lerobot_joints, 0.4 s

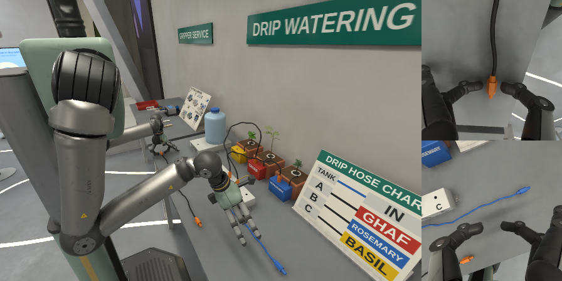R joints -22 8 -2 134 44 -86 68, 400 -332 937, 43 -13 -89, -29 -96 0, 28, tips 0 -23 129, 23 103 129, 0 22 130, -23 102 129. L joints -18 0 18 112 45 -96 -62, 298 408 805, 0 3 -100, -100 -1 0, 28, tips 0 23 129, 23 -103 129, 0 -22 130, -23 -102 129. Torso joints 861. Base. Camera 115 -714 1452, 38 80 -46, 90 -44 -3
{"right_j1.pos": -21.5, "right_j2.pos": 8.4, "right_j3.pos": -1.7, "right_j4.pos": 133.5, "right_j5.pos": 44.5, "right_j6.pos": -85.8, "right_j7.pos": 68.3, "right_grip.pos": 22, "right_thumb_x.pos": 0.0, "right_thumb_y.pos": -23.3, "right_thumb_z.pos": 128.7, "right_index_x.pos": 23.0, "right_index_y.pos": 102.7, "right_index_z.pos": 128.9, "right_middle_x.pos": 0.0, "right_middle_y.pos": 22.1, "right_middle_z.pos": 130.2, "right_ring_x.pos": -23.0, "right_ring_y.pos": 102.4, "right_ring_z.pos": 128.9, "left_j1.pos": -17.9, "left_j2.pos": 0.1, "left_j3.pos": 18.3, "left_j4.pos": 111.7, "left_j5.pos": 45.0, "left_j6.pos": -95.7, "left_j7.pos": -61.7, "left_grip.pos": 22, "left_thumb_x.pos": 0.0, "left_thumb_y.pos": 23.5, "left_thumb_z.pos": 128.7, "left_index_x.pos": 23.0, "left_index_y.pos": -102.7, "left_index_z.pos": 129.1, "left_middle_x.pos": 0.0, "left_middle_y.pos": -21.8, "left_middle_z.pos": 130.3, "left_ring_x.pos": -23.0, "left_ring_y.pos": -102.4, "left_ring_z.pos": 129.1, "t1.pos": 861.3, "forward.pos": 0.0, "left.pos": 0.0, "turn_left.pos": 0.0}

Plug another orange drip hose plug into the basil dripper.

{"right_j1.pos": -21.5, "right_j2.pos": 8.5, "right_j3.pos": -1.7, "right_j4.pos": 133.5, "right_j5.pos": 44.5, "right_j6.pos": -85.8, "right_j7.pos": 68.3, "right_grip.pos": 22, "right_thumb_x.pos": 0.0, "right_thumb_y.pos": -23.3, "right_thumb_z.pos": 128.8, "right_index_x.pos": 23.0, "right_index_y.pos": 102.7, "right_index_z.pos": 128.9, "right_middle_x.pos": 0.0, "right_middle_y.pos": 22.1, "right_middle_z.pos": 130.3, "right_ring_x.pos": -23.0, "right_ring_y.pos": 102.1, "right_ring_z.pos": 129.4, "left_j1.pos": -17.5, "left_j2.pos": -0.7, "left_j3.pos": 19.0, "left_j4.pos": 110.8, "left_j5.pos": 44.8, "left_j6.pos": -94.7, "left_j7.pos": -62.4, "left_grip.pos": 22, "left_thumb_x.pos": 0.0, "left_thumb_y.pos": 23.3, "left_thumb_z.pos": 128.3, "left_index_x.pos": 23.0, "left_index_y.pos": -102.9, "left_index_z.pos": 129.4, "left_middle_x.pos": 0.0, "left_middle_y.pos": -22.4, "left_middle_z.pos": 129.9, "left_ring_x.pos": -23.0, "left_ring_y.pos": -102.2, "left_ring_z.pos": 129.4, "t1.pos": 861.3, "forward.pos": 0.0, "left.pos": 0.1, "turn_left.pos": 0.0}
